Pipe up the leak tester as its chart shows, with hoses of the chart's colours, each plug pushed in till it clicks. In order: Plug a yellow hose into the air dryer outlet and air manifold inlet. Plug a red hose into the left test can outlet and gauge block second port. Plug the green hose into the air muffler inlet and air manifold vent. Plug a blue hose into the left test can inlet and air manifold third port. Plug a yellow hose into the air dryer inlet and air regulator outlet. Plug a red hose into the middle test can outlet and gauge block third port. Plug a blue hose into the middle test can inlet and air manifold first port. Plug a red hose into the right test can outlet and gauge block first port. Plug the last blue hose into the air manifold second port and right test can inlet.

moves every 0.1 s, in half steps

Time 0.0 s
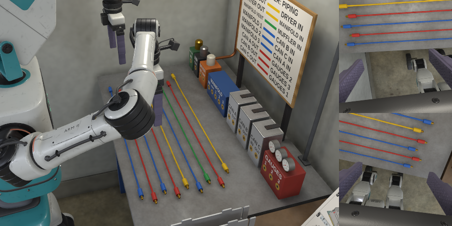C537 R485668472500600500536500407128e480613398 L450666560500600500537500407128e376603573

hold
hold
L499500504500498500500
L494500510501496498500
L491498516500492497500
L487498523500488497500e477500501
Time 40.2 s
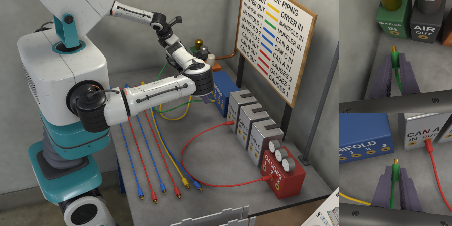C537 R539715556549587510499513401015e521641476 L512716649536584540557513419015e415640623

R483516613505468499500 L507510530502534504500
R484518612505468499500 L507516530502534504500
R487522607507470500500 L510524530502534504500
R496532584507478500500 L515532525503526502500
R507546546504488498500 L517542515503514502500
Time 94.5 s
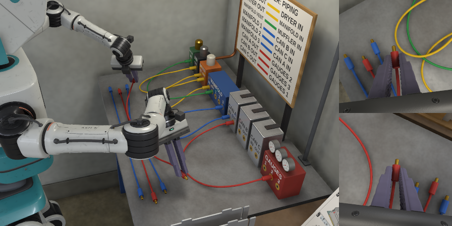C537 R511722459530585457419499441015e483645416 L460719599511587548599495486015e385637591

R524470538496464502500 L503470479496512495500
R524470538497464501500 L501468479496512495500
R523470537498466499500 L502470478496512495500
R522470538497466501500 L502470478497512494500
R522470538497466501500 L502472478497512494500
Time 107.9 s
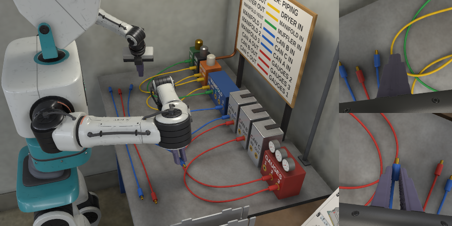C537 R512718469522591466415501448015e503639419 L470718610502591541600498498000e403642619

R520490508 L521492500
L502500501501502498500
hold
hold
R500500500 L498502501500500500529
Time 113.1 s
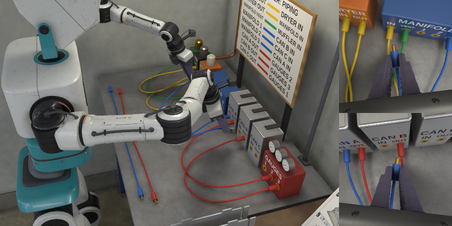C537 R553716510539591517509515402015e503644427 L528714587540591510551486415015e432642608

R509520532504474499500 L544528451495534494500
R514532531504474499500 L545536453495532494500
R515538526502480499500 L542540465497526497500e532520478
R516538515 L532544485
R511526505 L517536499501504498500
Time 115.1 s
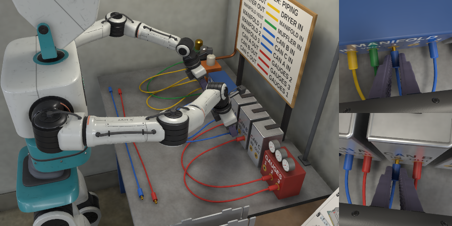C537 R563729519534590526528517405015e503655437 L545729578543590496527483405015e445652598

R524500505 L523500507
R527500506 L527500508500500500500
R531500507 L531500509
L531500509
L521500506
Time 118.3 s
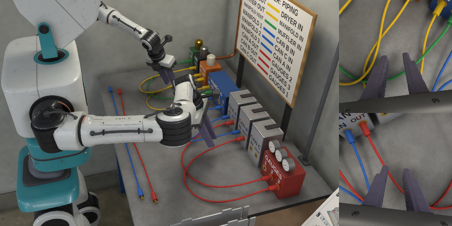C537 R538721494540592497468510406030e503643423 L500721594529592527583490446030e419641614

R457508456495534503500 L420508528503464505500
R457506456495534503500 L420506528503464505500
R456504458495534503500 L419506528503462505500
R456504458495532503500 L419506526503462505500
R456506458495532503500 L421506526503462505500
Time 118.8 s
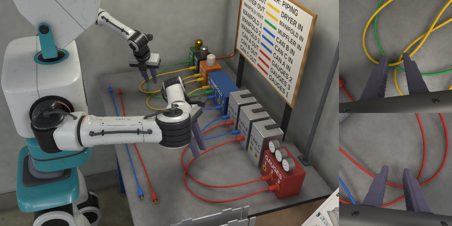C537 R526722482534592481440506420030e503642422 L477723602514592537597494479030e408643618

R456506458496534501500 L421506526503462505500
R456506459495534503500 L419506526503462505500
R456506459495534503500 L419504526502462507500
R454506457495534503500 L419504526502462507500
R456504458495532503500 L419506526503464505500
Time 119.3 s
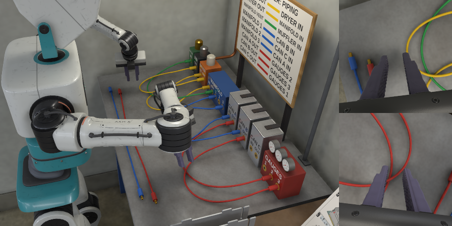C537 R514724470524591468417502444030e503644420 L455724609496591540599498515030e396646620

R457504462495530503500 L420506522503464505500
R464504468496526501500 L434504518501470504500
R474504475496520501500 L452502513501478502500
R487502488498510501500 L475502507501488502500
R497500497
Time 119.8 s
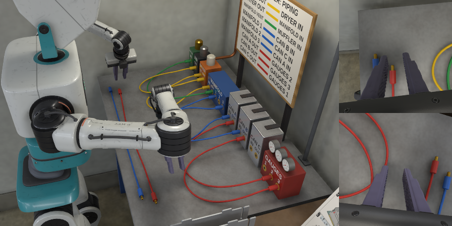C537 R507725464517591461409500459030e503646417 L442725613485591539594500535030e386648620

hold
L500500500500500500500
hold
B499500499
B490500490
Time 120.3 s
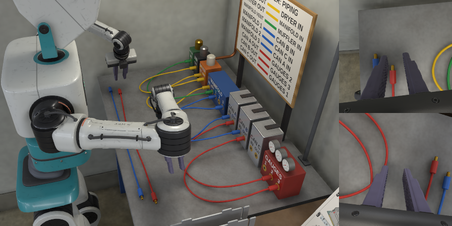C537 R506725464517590461409500459030e503646417 L442725613485591539594500535030e386648620

B475501474
R497498497 L499496498 B463501462
B462501460
B471501469
L504504503 B487501486
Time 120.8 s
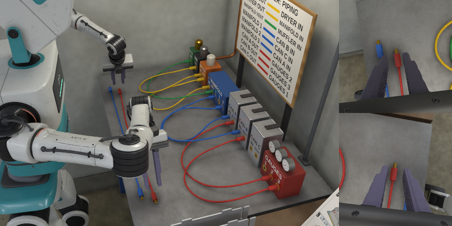C537 R486725446513591460404500471030e478646401 L441724602490591541597500523030e387648616

L503504505
R504502503
L500500500
hold
hold
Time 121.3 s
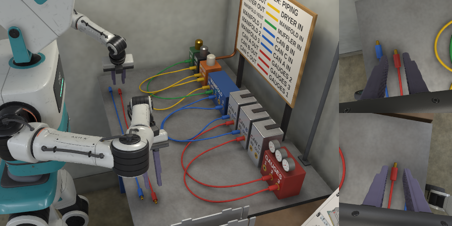C537 R487725447513590459404500471030e478646401 L441725603490591541597500523030e387648616

hold
R500518500 L500518500
R500536502500502500500 L500536500500498500500
R500550502 L502550500
R500556502502502500500 L502554500500498500500
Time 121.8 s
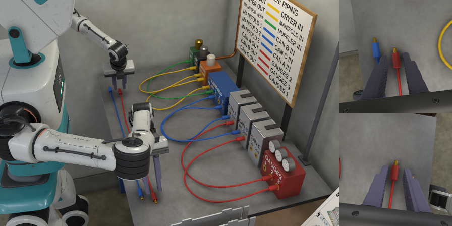C537 R487733447512590459404500472030e478650403 L441733603489591541597500524030e389649616

R500544500 L500544498
R500528500 L500528498
L500512500
R500504500
L500500500
R500500500500500500471 L500500500500500500471
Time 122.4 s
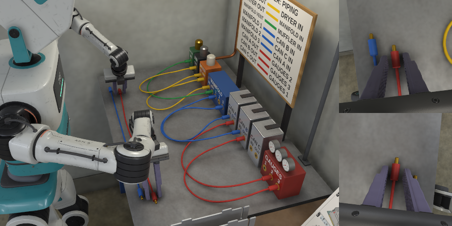C537 R487739447512591460404500472029e478653403 L441739603489591541597500525030e391651616

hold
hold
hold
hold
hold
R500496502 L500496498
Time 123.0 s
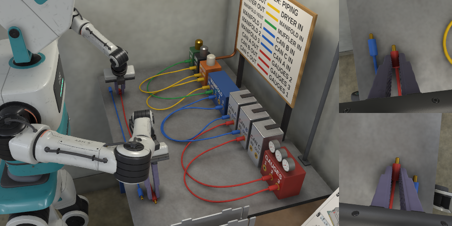C537 R487739447512591460404500472015e478653403 L441739603489591541597500525015e391651616

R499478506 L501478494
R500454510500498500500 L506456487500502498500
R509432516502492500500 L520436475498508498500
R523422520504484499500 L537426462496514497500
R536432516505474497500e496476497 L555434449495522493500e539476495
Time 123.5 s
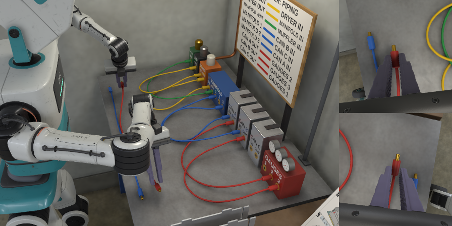C537 R491723451516592463407502463016e478646403 L448723596495592540599498517015e393648616

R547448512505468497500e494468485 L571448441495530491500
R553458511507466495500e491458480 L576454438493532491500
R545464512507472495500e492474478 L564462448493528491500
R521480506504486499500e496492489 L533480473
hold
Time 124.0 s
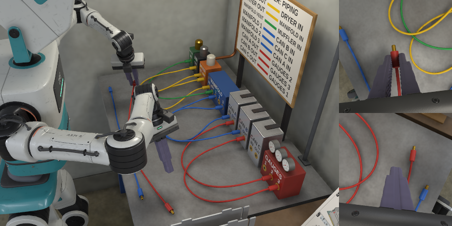C537 R500714453526593472418506443000e476639398 L462714584510593536600492495015e404644613

hold
R500500500 L500500500
R500500500500500500529
R500508490
R499522471496502501500
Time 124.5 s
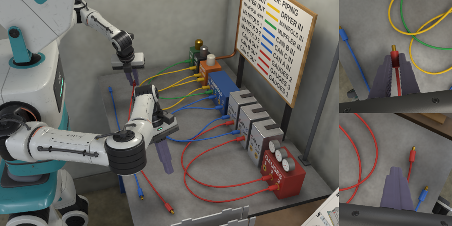C537 R500715452526592472418506444000e476640397 L462714584510593536600492495015e404644613

R498538451493504503500
R497550435491504503500
R497550435492504501500
R497538447494502501500
R497524467496502501500
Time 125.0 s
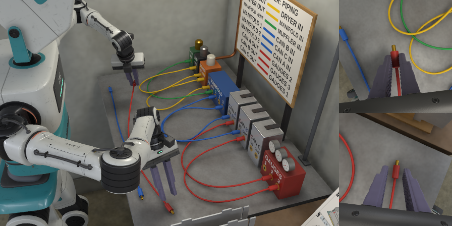C537 R500727436523591465416501446029e474645389 L462714584510593536600491495015e404644613

hold
R500502498
hold
hold
R500508500
R500522502
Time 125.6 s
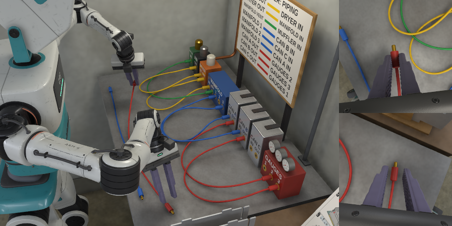C537 R500728436523591464416500446029e473646388 L462714584510593536600492495015e404644613

R500536502
R500544502
R498540502
R500528500
R500514500
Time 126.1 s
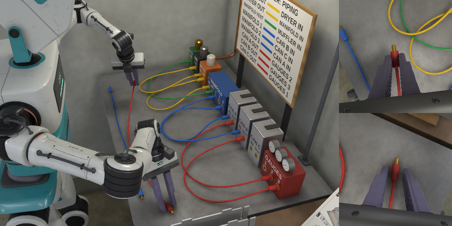C537 R499738436523591464415500447029e474651390 L462714584510593536600492495015e404644613

R500504500
hold
R500500500500498500471
hold
hold
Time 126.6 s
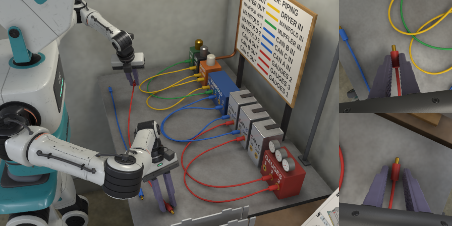C537 R499739436523591464416500446021e474651390 L462714584510593536600492495015e404644613

hold
hold
hold
R500494502 L502500498500502500500
R499474506 L512496488498506498500
R500452512500498500500 L525490474497512495500
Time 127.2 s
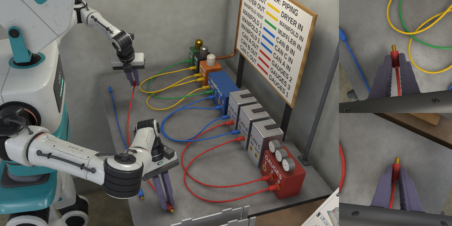C537 R499736437523591465416500446015e474650390 L463714583511593535599491493015e404643613

R511430518502492500500 L540486456497520493500
R522420524506482499500 L554482444495524493500
R534428524507474497500 L557480441495526493500
R544442526509468497500 L557480439493528491500
R549448525509466497500 L559480439494528489500e536486482
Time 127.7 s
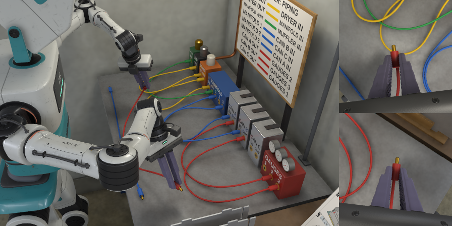C537 R507717443530592475428505431015e473641387 L477709568524593527595484472015e415641609

R549450525509466497500 L559480439494528489500e534484481
R549448525511466496500 L557480439495528491500
R545450524511468496500 L552482444495526491500
R535458520509474497500 L540486454495520493500
R526472515505480497500 L527490470497514495500
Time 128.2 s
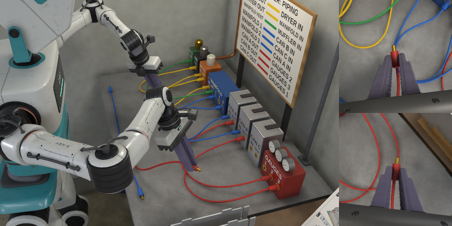C537 R519704449538592493452513413015e469637383 L491704552536592516584475451015e424639604

R513486506 L515494484
R504496501
hold
hold
hold
hold
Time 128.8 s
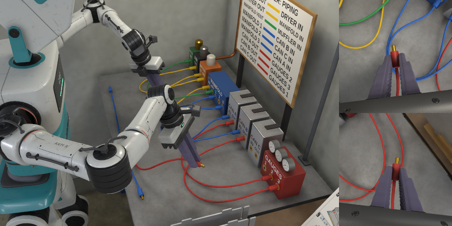C537 R521702450539592496456515411015e469636382 L493703550538591514582474449015e425639603

B505500500
B518500500
B533500500
B545500500
B551500500
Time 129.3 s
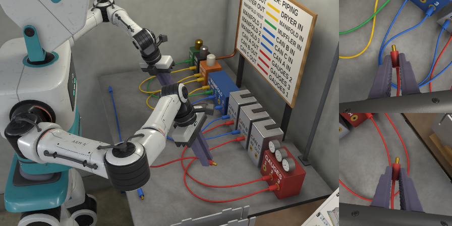C537 R533702452539592496456515411015e482636384 L506703553538591514582474449015e438639605

B550500500
B541500500
B527500500
B511500500
L494496499
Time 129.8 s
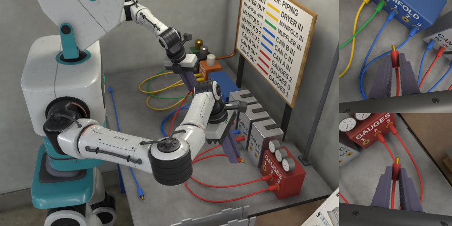C537 R553702455539592496456514411015e501636387 L525704556537592514582475449015e457639608

hold
hold
hold
hold
hold
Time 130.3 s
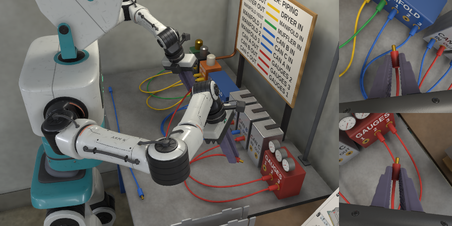C537 R552702455539592496456514411015e500636387 L524703556538591514582474449015e456639608

hold
hold
R506506501502494500500 L514506478498506498500
R513512504504486499500 L528510454497514495500
R523518506507478497500 L542516430497520493500
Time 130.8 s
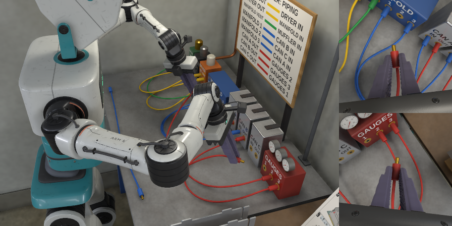C537 R553703456540592499461516409015e500637386 L527705551540591511579472445015e459639606

R529522507509472497500 L553520414495526491500
R529524509509470497500 L557522404493528491500e550514458
R529524511509468497500 L557520404493528491500e549510453
R529524511509468497500 L555520404493528491500e547514449
R529524509511470498500 L557520404494530489500e543518449
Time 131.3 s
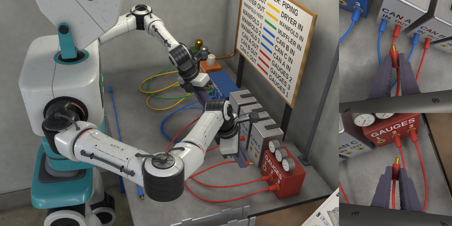C537 R561710458539590518489524403015e497643381 L542710525547588496561464429015e474643593

R529524509511470496500 L557520404494530489500
R527524509509468495500 L557520406493528491500
R527524511509468497500 L555520406493528491500
R527526511509470497500 L555522406494528489500e533526439
R525536520507474497500 L554528408493526491500e529524436
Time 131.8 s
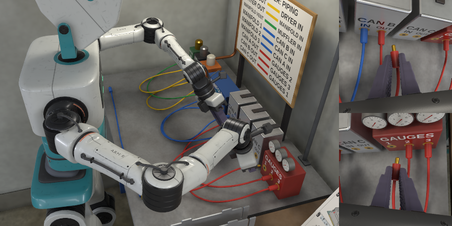C537 R569717461533587536518532407015e497650380 L557717499551583478536456418015e484650577

R521548530507482497500 L553534416495522491500
R515552531504490499500 L543544438497514493500
R511544528 L535548463
R514526523 L531538483
R522512516 L531522495
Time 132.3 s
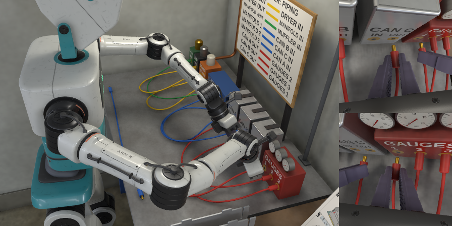C537 R574729468530585542527535410015e501656388 L569728484552581471525453415015e489659562

R523504508 L530510503498500500500
R521500506 L525502506
L513500506
hold
R508500503
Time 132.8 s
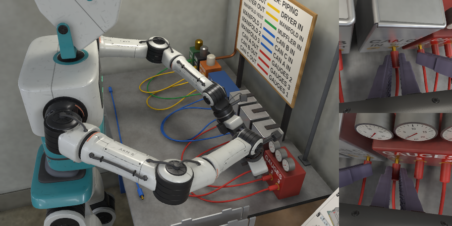C537 R577729470530586542527535410015e503657391 L573729484551581470525453415015e489661559

hold
L510500504
R515500505 L515500505
R523500508 L523500506
R525500508 L527500507
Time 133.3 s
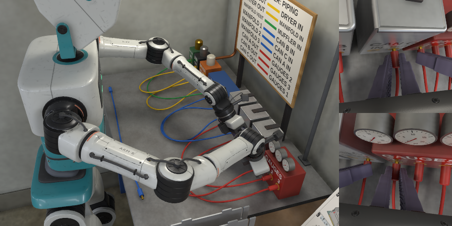C537 R578729470529586542526535410015e503658393 L574729485550581470525453415015e489661558

R531500509 L531500509
L531502509
L521500506
R508500501 L510500502
R498500500 L498500500e503488509
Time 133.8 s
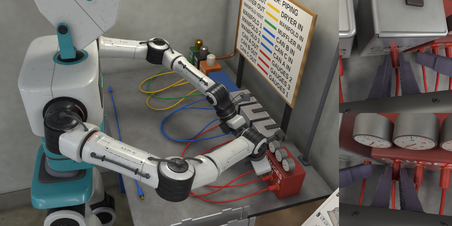C537 R579729470529586542526535410015e504658394 L575729485551581470525453415015e489661558

R494498499 L496500499e501488508
R496498499 L498500500500500500500e500500500
L498500500
hold
hold
hold
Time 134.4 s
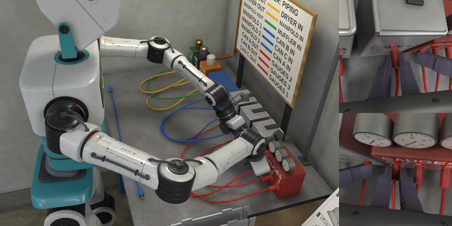C537 R579729470531585542526535410015e503658393 L575729485552580470525453415015e489660558

R496498499498500500510 L496500499500500500510
R496498499498500500508 L496500499500500500508
hold
hold
hold
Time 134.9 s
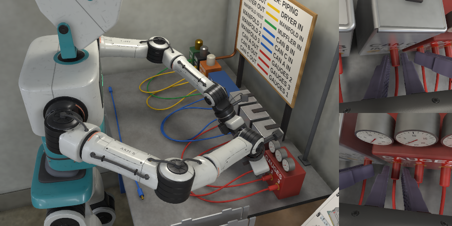C537 R579729470531586541526534410023e503657392 L574729485552580470525453415023e489660558

hold
R496492497 L495488503
R490476490 L483468505
R478460484500504500500 L466456519502496502500
R467452480498510502500 L450458542503488505500
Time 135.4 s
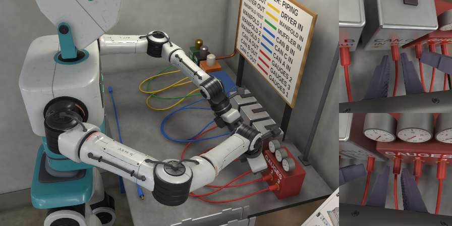C537 R575723468532586540524534409023e502655389 L569722488552581472528454416023e488656563

R461462481495518503500 L439470563503480507500e480462568
R459484489495524503500e491470480 L434490578505476509500
R461500493493528505507e495474491 L432502588506472511507
R463504494493530505500 L434506590506470511500
R461506493493530505500 L434506588506470511500
